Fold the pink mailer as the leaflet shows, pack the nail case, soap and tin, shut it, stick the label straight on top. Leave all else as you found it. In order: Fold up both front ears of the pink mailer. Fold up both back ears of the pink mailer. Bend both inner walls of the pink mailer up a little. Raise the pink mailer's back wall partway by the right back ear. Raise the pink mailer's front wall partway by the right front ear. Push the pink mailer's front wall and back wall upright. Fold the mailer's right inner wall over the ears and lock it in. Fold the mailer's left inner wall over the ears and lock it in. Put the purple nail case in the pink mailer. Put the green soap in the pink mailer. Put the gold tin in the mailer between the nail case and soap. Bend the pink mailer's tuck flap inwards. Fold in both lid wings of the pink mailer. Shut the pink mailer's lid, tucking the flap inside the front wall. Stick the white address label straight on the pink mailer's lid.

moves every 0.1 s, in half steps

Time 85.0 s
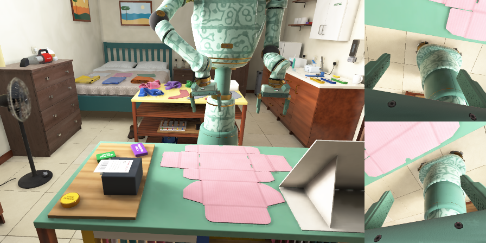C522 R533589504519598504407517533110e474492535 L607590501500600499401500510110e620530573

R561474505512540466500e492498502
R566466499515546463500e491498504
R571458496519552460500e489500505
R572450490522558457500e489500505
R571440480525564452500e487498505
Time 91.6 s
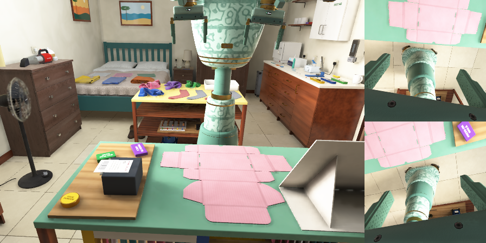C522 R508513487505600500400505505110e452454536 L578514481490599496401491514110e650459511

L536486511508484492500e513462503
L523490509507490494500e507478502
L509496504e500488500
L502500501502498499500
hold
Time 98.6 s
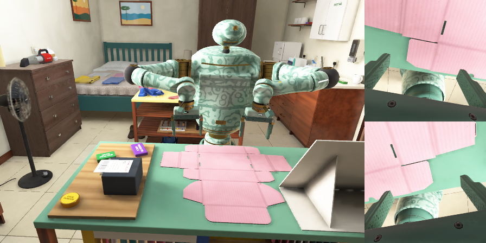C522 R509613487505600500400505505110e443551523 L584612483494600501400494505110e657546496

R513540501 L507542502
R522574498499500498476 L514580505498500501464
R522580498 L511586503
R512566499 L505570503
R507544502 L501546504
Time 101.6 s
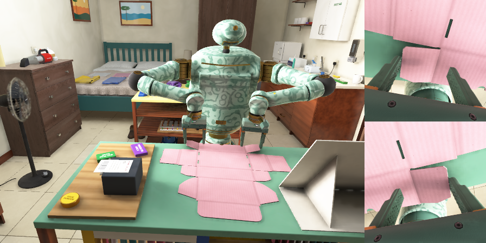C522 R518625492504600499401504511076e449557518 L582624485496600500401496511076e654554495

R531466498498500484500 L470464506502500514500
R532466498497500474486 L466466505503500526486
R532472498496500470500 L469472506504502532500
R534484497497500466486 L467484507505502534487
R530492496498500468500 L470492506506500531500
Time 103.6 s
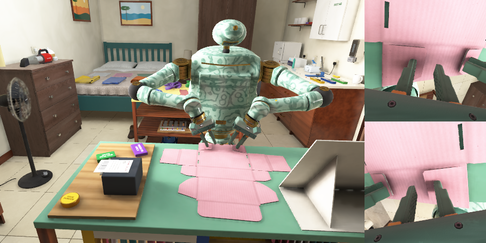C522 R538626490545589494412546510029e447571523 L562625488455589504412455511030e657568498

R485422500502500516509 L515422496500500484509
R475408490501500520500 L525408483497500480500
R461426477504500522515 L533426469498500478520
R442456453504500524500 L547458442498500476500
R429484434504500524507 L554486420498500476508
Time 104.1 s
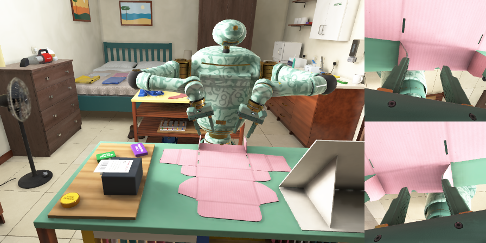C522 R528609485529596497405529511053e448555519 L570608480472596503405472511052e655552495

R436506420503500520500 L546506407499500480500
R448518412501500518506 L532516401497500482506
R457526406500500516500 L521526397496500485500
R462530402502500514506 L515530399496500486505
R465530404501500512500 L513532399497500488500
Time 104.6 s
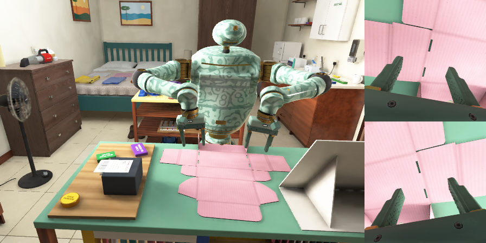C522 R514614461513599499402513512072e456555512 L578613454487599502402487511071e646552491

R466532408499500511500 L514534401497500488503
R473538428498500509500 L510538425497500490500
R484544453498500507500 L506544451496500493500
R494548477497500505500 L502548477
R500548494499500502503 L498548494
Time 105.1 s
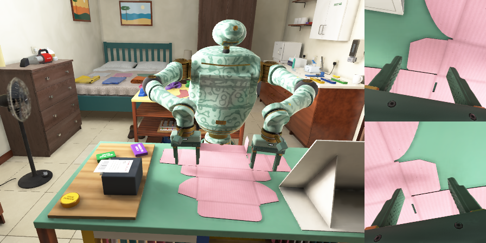C522 R508625444506600500401506512072e468561506 L581624436494600501401494512074e633559488

R504538499 L498538501
R502524499 L496524501
R502510501 L498510501500500500500
hold
hold
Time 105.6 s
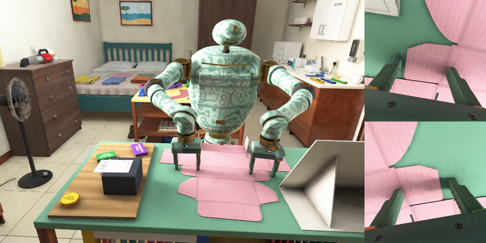C522 R509630444506600499401506511075e470564506 L580629436495600500401495512074e631562488

hold
hold
R511502501 L495500503
R521500501499498498500 L491500506501498502500
R525502500 L487500505
R518502499 L489500505
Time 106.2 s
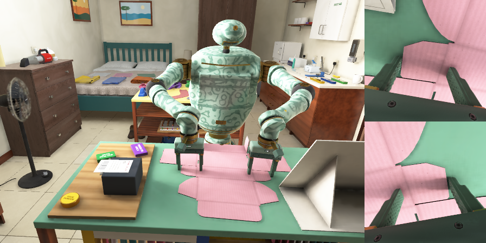C522 R512631444505600499401505510075e471564505 L579629437495600500401495511075e631562488

R512502499 L490500503
R508502500
R508502500499500498497
R508502500499500496497
hold
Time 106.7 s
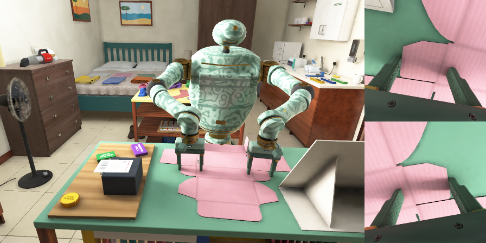C522 R512631444505600499401505511074e472564505 L579629437495600500401495511075e630562488

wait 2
R510498499 L494496502
R510492499 L494492502
R511488501 L492486502
R511484501 L491482504
R513478501 L489478505
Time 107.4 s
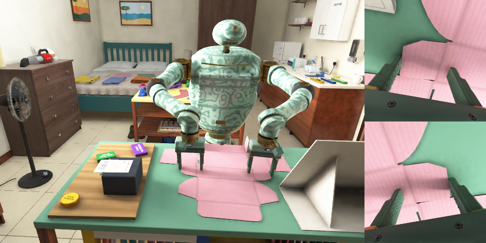C522 R512629443505600499401505511074e472563505 L579627437495600500401495510075e630561488

R516474500 L486476504
R521470501 L480472503
R525468500 L474468505
R531466500498500486500 L470466506502500514500
R535466499497500474488 L466466505503500526486
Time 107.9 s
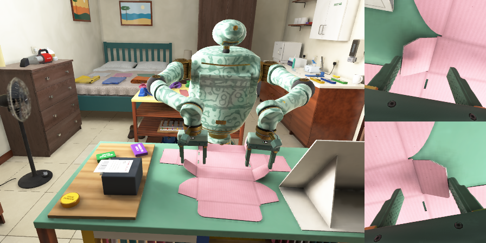C522 R515621443507600499401507511074e472559505 L576620437493600500401493510075e630557487

R535470499498500468500 L466470505502502532500
R537480499497498466486 L464480505505502534482
R530492496498500469500 L472494503506500530500
R528500497499500471487 L472502503505500528488
R528508497499500473500 L472508505503500528500
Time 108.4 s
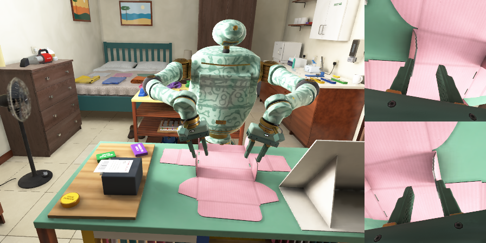C522 R522614443531595496406532510037e467561507 L568612438469595503406469510038e635559488

R528512497497500474492 L474512505503500526492
R528518497497500480500 L474518505503500520500
R526522497499500488500 L474522503503500512500
R530518496 L470520504
R529520499499500496500 L470520506
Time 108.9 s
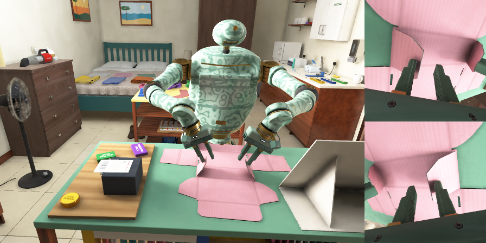C522 R529618442545589496411545510030e468567507 L561616439456589505411455510030e635565489

R523528500 L478530504501500502500
R515538500 L485538504
R508538500 L494538502
R502532499 L499532502
R498518501 L501518502
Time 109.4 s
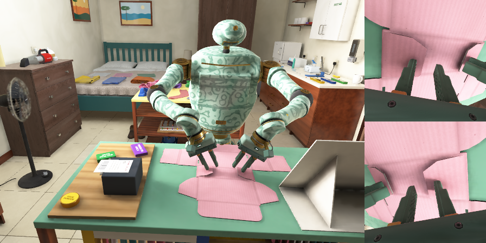C522 R533626441546589495412546509029e472572507 L558625439455589505412454510030e631570489

hold
hold
R492466502503500510503 L506466500500500492500e504468491
R486428504502500516506 L515428500498500484506
R478412510501500518500e484432494 L526412506497500482500
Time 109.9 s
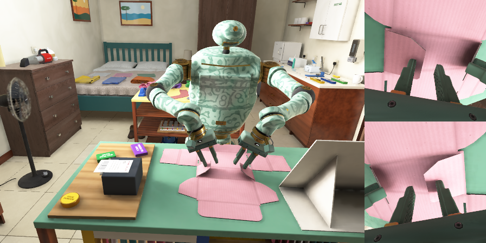C522 R532620441541591496409541510035e471567506 L559618439460591504409460510036e632564488

R465424524501500518510 L537424517497500482510
R446452541503500518500 L559452528499500482500
R430480557503500518512 L578480540499500482511
R422494566503500520500 L591494549499500482500
R419500569503500520518 L594498550499500482519
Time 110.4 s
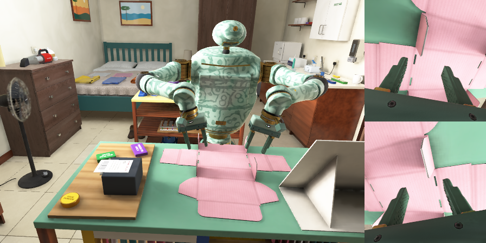C522 R517609453525597497404525510057e457556511 L576607447475597502404475510057e646553491

R418514565503500518500 L594512546499500482500
R418528558503500518522 L591528540499500482521
R423542553505500517500 L588542535499502482500
R429550545505500517507 L580550531499500482507
R446552532504500514500 L558552524500500485500
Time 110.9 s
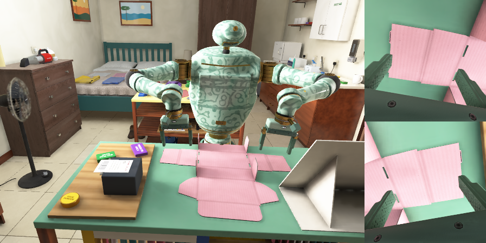C522 R496617468509600499401509511104e443556523 L599616457492600500401492510104e662554499

R468552521502500508500 L535552516
R486552510501500504500 L514550507501500496500
R499548504 L504548501499500498500
R502534501 L498536501
R502520499 L497522503
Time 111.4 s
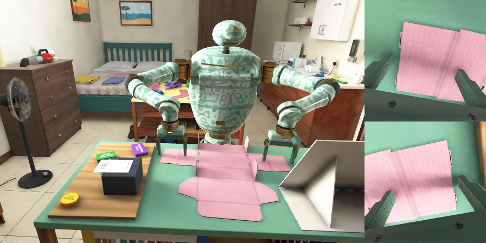C522 R492630470505600500401505511104e442562524 L604629459496600500401496511104e663560500

R500510500 L499508502
hold
R501504502
hold
R502504501
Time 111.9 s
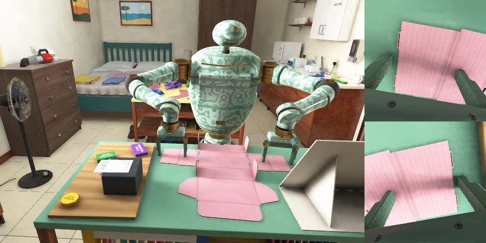C522 R492631470504600500401504511104e443563524 L604629459496600500401496511104e663560500

R506502498499498498500 L492500500
R512500497 L486498502
R515500496 L484500502
R515502496 L486500502
R512502499
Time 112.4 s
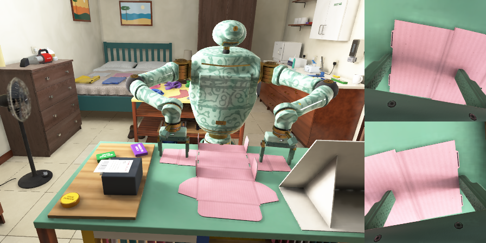C522 R494631470503600500401503511105e444563523 L601630459497600500401497510105e661560499

L492500502501500502500
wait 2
R508496500 L492496502
R508492500 L492490502
R509488502 L492486502
R511484501 L492484502
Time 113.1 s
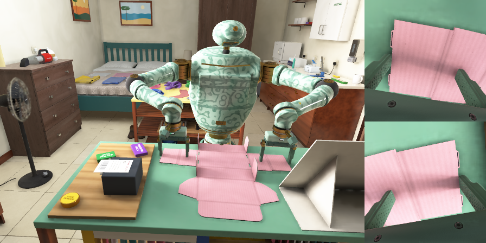C522 R494630470503600500401503510105e444562523 L601628459497600500401497510105e661560499

R511480501 L490480503
R513476501 L486476504
R516470500 L483472505
R520466499 L480468503
R527462499499500490500 L474462503501500510500
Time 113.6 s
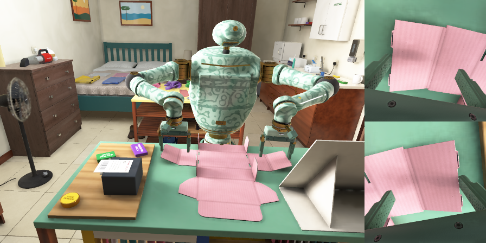C522 R496623469503600500401503510105e445559522 L600622459498600500401498510105e661556498

R532460498498500484500 L468460504502500516500
R539460498498500478500 L462460506503502520500
R543462497498500476500 L456462507502502524500
R547468498498498476500 L452468506503500526500
R547476498498498476500 L454476506504500524500
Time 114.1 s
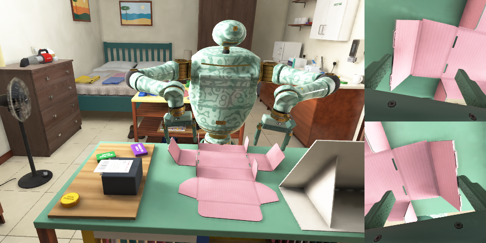C522 R504612469517599498402517510105e444556522 L591611460483599501402483510104e661553498

R534488497499500482500 L469488506503500518500
R512502499500500492500 L488502503502500508500
R484524502500500506500 L516524500500500494500
R460544504501500518500 L541544498499500482500
R446552506504500522500 L555552496498500478500
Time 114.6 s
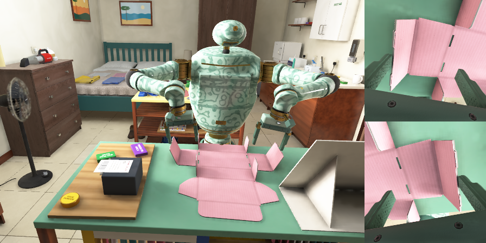C522 R503613469514599498402514510105e444556522 L593612460486599501402486510104e661553498

R446546506503500518500 L557546496499500480500
R464526505501500510500 L536524497499500490500
hold
hold
L501500502
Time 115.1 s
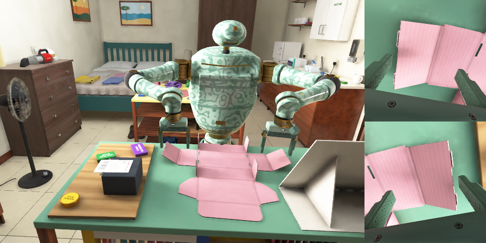C522 R495620470505600499401505510104e443557523 L600618459495600500401495510104e662555499

R502494499499500498497 L496492501500500500497
R506470500501500496496 L480452501502500506496
R515444500500502492497 L459412502502504514497
R525434500499502490500 L443412504500514515500
R534438495500500492497 L434440509498526509497
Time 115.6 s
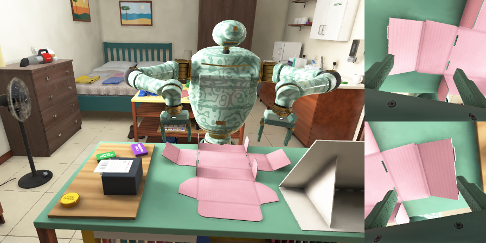C522 R498610469510599499401510511098e443553523 L593604460488599501402488515098e660549498

R539452484502500493500 L434472509495542505500
R542468472505500497497 L439492505493554504497
R541482458510500497500 L444502506491560504500
R538494449512500499497 L444504506491560504497
R534504442511500501500 L442504507491560504500
